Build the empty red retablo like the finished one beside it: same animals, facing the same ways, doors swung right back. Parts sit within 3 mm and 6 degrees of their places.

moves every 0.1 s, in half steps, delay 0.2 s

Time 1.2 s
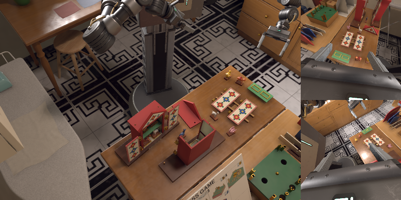C554 R542710510571566524533499406110e447684457 L655763514454556431422510561110e665733618

hold
L488500489
L469500469
L449504447
L435510432
L424514422502500501500
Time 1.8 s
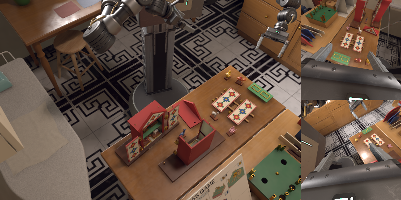C554 R543710510571566524533499406110e447684457 L648764506454556431422510561110e666734615

L423518421508498502500e516514417
L425520424515496502500e511524401
L426522427523494504500e503532383
L427522430527492506500e492536370
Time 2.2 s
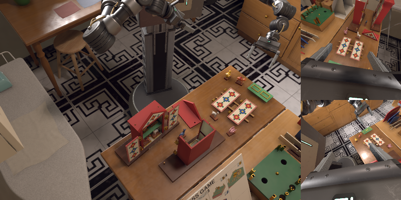C554 R542710510571566524533499406110e447684457 L635767492454559434421506561110e670737598

L426522427529492505500e486526360
L421522424531494506500e484504354
L421522424532494504500e483482356
L422522425532494504500e479470360
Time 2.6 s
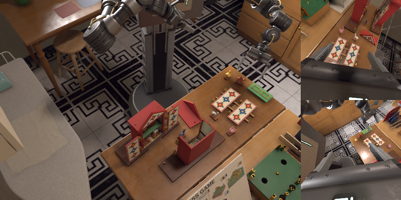C554 R543710510571566524533499406110e447684457 L619772478454570445418491556110e667742571

L422524427532492504500e470464364
L422524427532492504500e462458370
L422524427529494505500e451454373
L423524428529494505500e441454379
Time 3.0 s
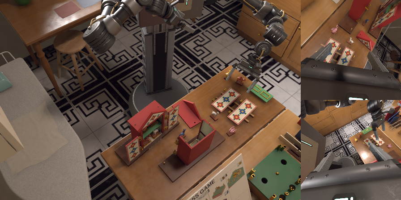C554 R543710510571566524533499406110e447684457 L603777462454579460416476548110e661735543

L422522427532492504500e425454379
L423522428532492504500e411460384
L421522429529492505500e402454391
L422524427528494504500e388446397
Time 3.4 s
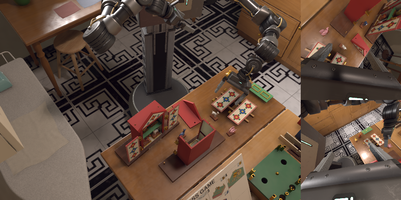C554 R542710510571566524533499406110e447684457 L586782446453585478415462536110e646726518

L423522423520496502500e375454408
L426520423509496500500e370468421
L423524423504498500500e355472436
L433522431e344472448
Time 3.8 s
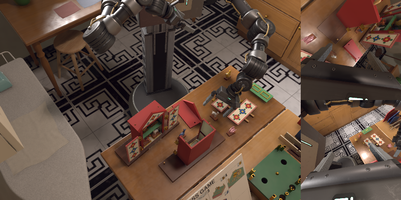C554 R542710510571566524533499406110e447684457 L572786432452587487415456529110e621717499

L446518445e342482463
L461510458e370494483
L479506477e426502493
L496502491498500499500e475504500
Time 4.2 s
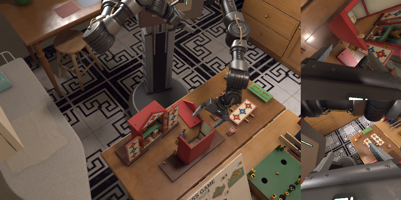C554 R542710510572565524533499406110e447684457 L559790420452587488415456528110e591712491

Le497502501
hold
hold
hold
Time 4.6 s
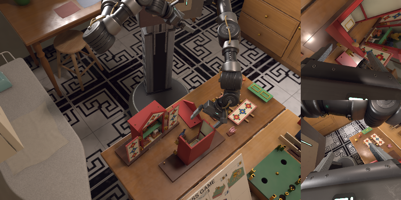C554 R543710510571566524533499406110e447684457 L560790419452587487415457529110e588713491

hold
hold
hold
L502500501
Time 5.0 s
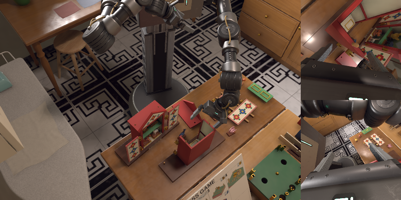C554 R542710510571566524533499406110e447684457 L559790419452587487415457529110e588713491

hold
hold
R490504485 L515494506496494498500e551498503
R482508470 L530482507493492496500e602496510
R477514455500502500500 L548470508492490493500e627500522
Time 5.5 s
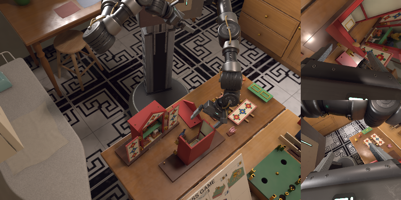C554 R542710510571566524533499406110e446685457 L559790419452587487414457528110e591713491

R469528437500508500500 L568462513488484489500e643510538
R459540418500520500500 L589454517484478487500e645512548
R452548405501538503500 L601450519481476485500
R451550402501554503500 L600452521483476486500
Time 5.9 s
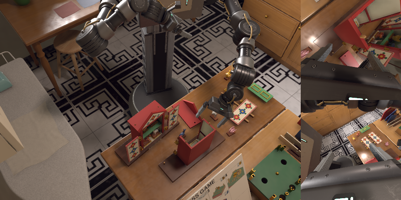C554 R537715499572565522529499404110e433693459 L571784421459588476409464522110e619714497

R450550400502562505500 L604454523483474486500
R450550400502562505500e451508519 L602456522483476486500
R450552397500564504500e455500519 L604458523484476484500
R447552398501564503500e462492515 L605456521484476484500
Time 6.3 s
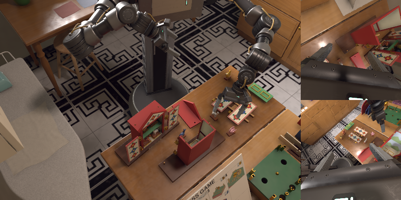C554 R525726476573567492488501401110e420697464 L595773426477587457403478508110e640713509

R444552398501564503500e474486511 L607456522482476483500
R446550399501564503500e487476507 L606456524481476485500
R445550401500564504500e502474501 L606456524483474486500
R447548407500560504500e513472493 L608456523483474486500
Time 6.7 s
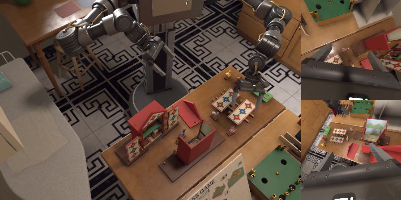C554 R516736458564569466451501413110e414696467 L613765430493583445401488495110e654710520

R456540423501550503500e519474490 L605458521484476484500
R467528440499538502500e518474492 L599458520484476484500
R482516467499522502500e515480494 L582464520486480488500
L562472516490486490500
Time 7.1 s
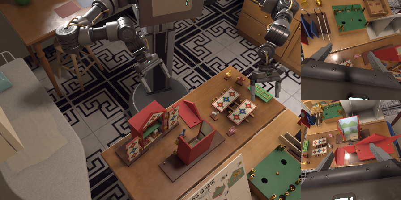C554 R506745441545571445422501437110e416691466 L635757435511576436402496478110e663706531

L534484509494492494500
hold
R498500499
hold
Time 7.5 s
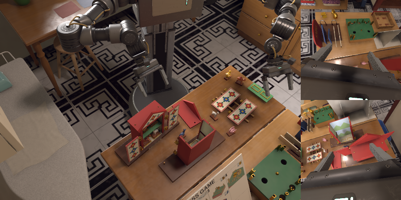C554 R504746438541571442418500442110e417690465 L646752437521570432405500470110e666705535

hold
hold
hold
R502498501
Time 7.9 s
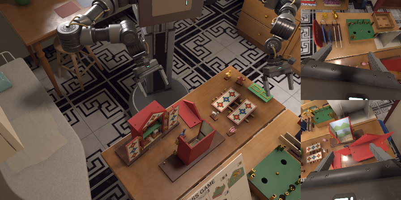C554 R504746438541571442418500442110e417690465 L645752437522570432405500470110e665705535

hold
hold
hold
Re501512498
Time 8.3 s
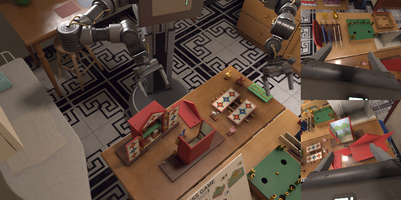C554 R504746438541571442418500442110e417689465 L646752437522570432405500470110e665705535

Re502528496
Re503540495
Re505544496
Re506544497
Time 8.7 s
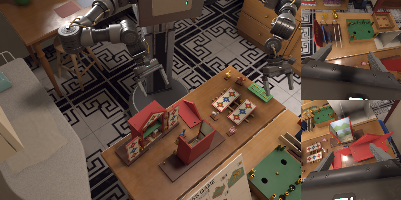C554 R504746438541571442418500442110e417694465 L646752437521570432405500470110e665705535

hold
L500498500
hold
hold
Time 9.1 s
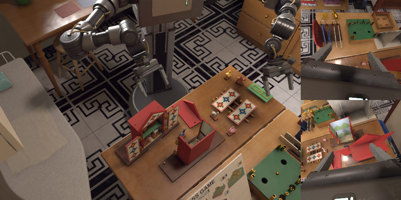C554 R504746438541571442418500442110e418700464 L646752437521570432405500470110e665706535

B500500498
B500500493
B500500485
B500500475
L496498498 B500500466
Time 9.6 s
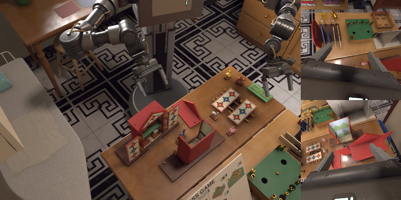C554 R502746438539571441417500444110e416699466 L643752435520570432404500472110e664706532

R496500500 B500500458
B500500451
R496500503 L497500501 B500500445
L497500501 B500500439
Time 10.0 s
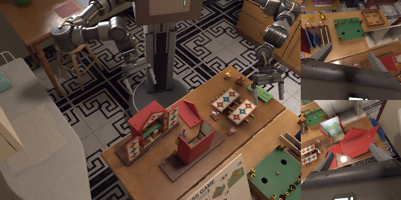C554 R484746441532571437411500455110e402699480 L623752420512570430401500484110e657706514

L497500501 B500500432
B500500428
B500500425
R497500501 L497498501 B500500422
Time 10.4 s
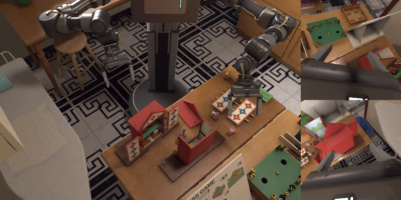C554 R456746451519571432404500473110e383699505 L588752402497570429400500504110e640706488

B500500418
B500500417
B500500418
R499500502500502500500 B500500418
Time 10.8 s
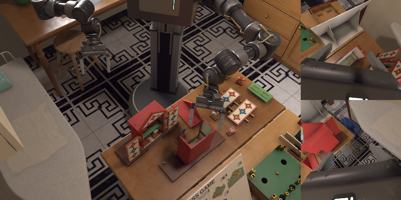C554 R425746470502571429400500497110e368700540 L542752391480571432404500528110e613706461

B500500420
B500500422
B500500427
R503498499 B500500431
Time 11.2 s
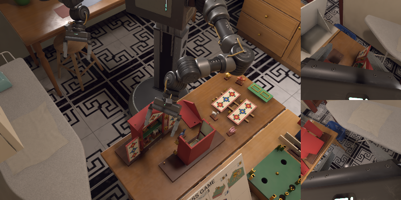C554 R400746496484571431403500522110e362699577 L495752390465571439413500550110e580706441

L503500499 B500500436
B500500442
B500500449
B500500456
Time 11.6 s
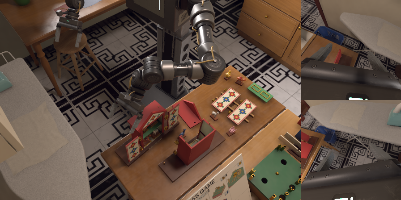C554 R384746523470571436410500543110e364699607 L454752400452571448426500567110e551706432

R501500498 L503500499 B500500463
R501500498500498500500 B500500472
L503500499 B500500481
L504500497 B500500490
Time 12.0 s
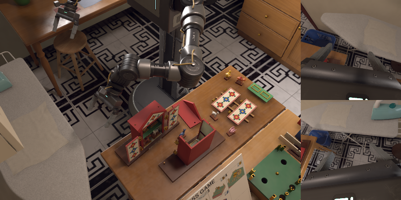C554 R379746535464571439414500551110e367700625 L436752407448570452433500574110e534706429

R502500496 L505500498 B502500497
L504500497 B510500500
B521500500
B533500500
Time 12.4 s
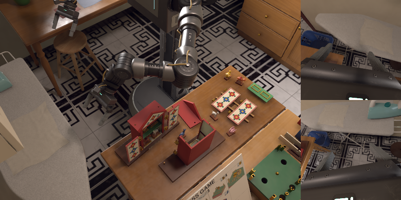C554 R378745537463570439415500552110e367700626 L433751407446570453434500575110e530706428

R491506495 B543500500
B551500500
B558500500
B561500500
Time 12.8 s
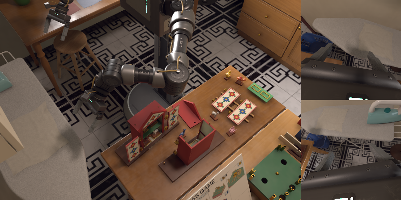C554 R361746524463571440415500552110e353700615 L416752394446570453434500575110e516706416

B563500500
B563500500
B561500500
B557500500
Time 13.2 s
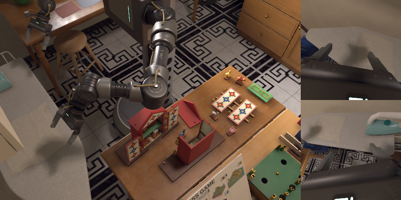C554 R342746509463571440415500552110e332700599 L397752379447571453434500575110e495706400

B551500500
B541500500
B531500500
B521500500
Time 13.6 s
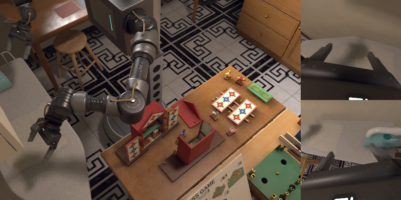C554 R324746494463571440415500552110e315700585 L379753364447571454434500575110e478706386

B509500500
B502500504
B499500511
B499500520
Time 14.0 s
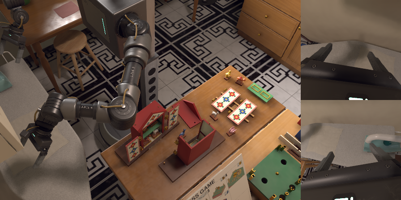C554 R320746491464571440414500552110e310700581 L376752361447571453434500575110e474706382

R502500496 L504500497 B500500529
B501500537
R500500496 L502502496 B500500545
B500500552
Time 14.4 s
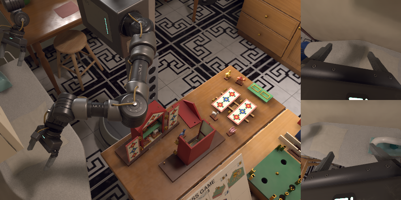C554 R326746477470571436410500543110e307700568 L394752354452571448427500568110e487705384

R504498500 B500500558
L504498502 B500500565
R501500498 L503500499 B500500570
B500500573
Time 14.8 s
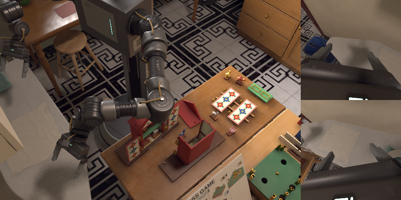C554 R337746457480571432404500528110e304700541 L424752346460570441417500556110e513706391

B500500577
B500500579
R502498501 L502498501 B500500581
B500500583
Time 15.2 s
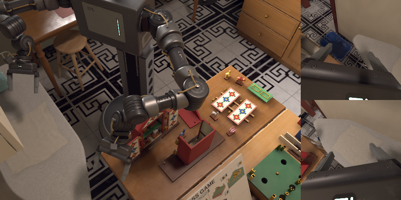C554 R362746428498571429400500503110e308700505 L475752343477570433405500533110e546706407

B500500583
B500500581
B500500579
B500500576
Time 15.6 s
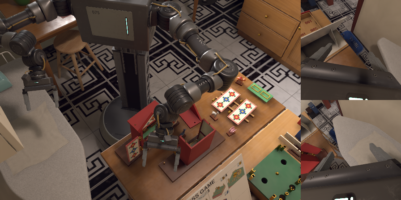C554 R388746409513571431402500481110e320700469 L517752351492571430401500511110e575706433

B500500572
R499500502 B500500568
B500500562
L497500501 B500500555
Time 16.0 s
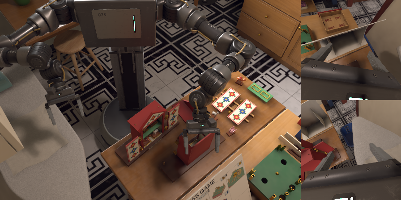C554 R418746397528571435408500460110e339700440 L557752369507570429401500489110e595706461

B500500548
R497500501 L496498500 B500500541
B500500534
R497500501 B500500526
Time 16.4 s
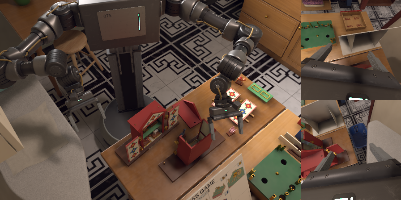C554 R440746393538571440416500446110e355700423 L581752385518570431403500474110e605706482

L498500499 B500500517
R496500500 L496500498 B500500508
hold
hold
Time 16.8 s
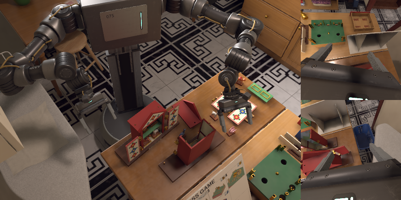C554 R448746392541571442419500442110e361700417 L589752392522570432405500469110e608706490

hold
hold
hold
L508502518495486504500
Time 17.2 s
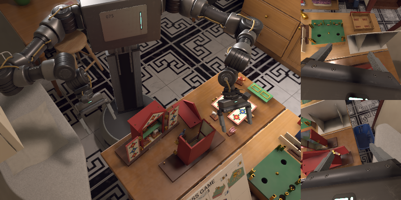C554 R448746392541571442419500442110e361700418 L589752392522570433405500469110e608706490

L517506539489470508500
L530514562484452512500
L535520577481440514500e510500515
L535522574481442514500e504490505
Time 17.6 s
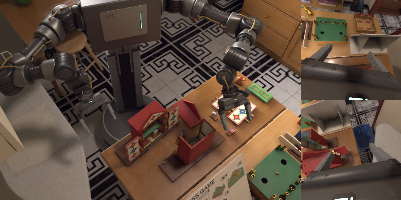C554 R447746392541571442419500442110e361700418 L592753399531567433413493452110e610707493

L528520561484450512500e494486490
L524518552487456511500e493458480
L522520551488458509500e484420466
L525520557487454511500e472392455
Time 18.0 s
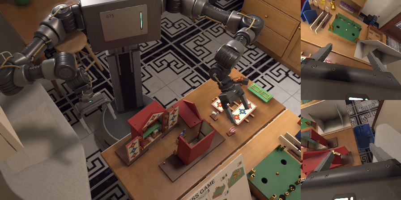C554 R448746392541571442419500442110e361700418 L598758413550563441439476424110e610704493

L528520561487452511500e459394446
L529520564487450511500e451410443
L532526575483442514500e441426438
L540534593479430518478e439444441
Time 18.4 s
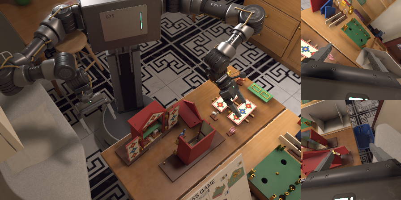C554 R447746392541571442419500442110e361700418 L604763426562562453469464412110e603684483

L546538607476420519500e449464451
L546542612475414520460e473490474
L541544612475414520460e501510498
L538548613475416520460e526522523
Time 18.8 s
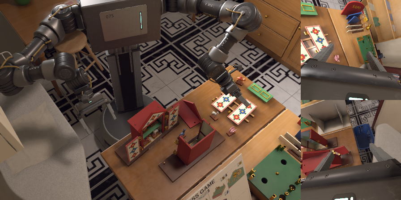C554 R447746392541571442419500442110e361700418 L611769444572565475516449416087e594676475

L537550612475416520500e546524546
L534550608474416522500e553524561
L531548606474416522500
L529550605474418522500
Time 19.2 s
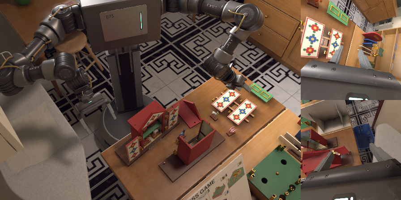C554 R448746392541571442419500442110e361700418 L620780469566575508570443458047e602681483

L529552605473418520500
L528554602473418520500
L526554599472418521500e553544639
L525556596472418521500e546556653
